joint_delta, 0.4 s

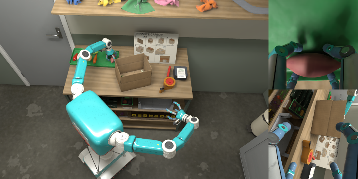R joints 81 77 -84 70 -8 80 128, 520 -319 166, -1 93 -37, 69 28 67, 110, tips 0 -62 123, 62 0 123, 0 62 123, -62 0 124. L joints 92 68 -108 51 -54 71 78, 574 522 28, 9 -11 -99, 8 99 -10, 68, tips 0 33 123, 35 0 123, 0 -48 123, -50 0 123. Torso joints 362. Base. Camera -206 -681 1642, 36 40 -84, 74 -67 0

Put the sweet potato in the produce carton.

R500500500500500500500501t500500500i500500500m500500500r500500500 L501500500500500501500492t500492500i491500500m500501500r500500500 B500500500
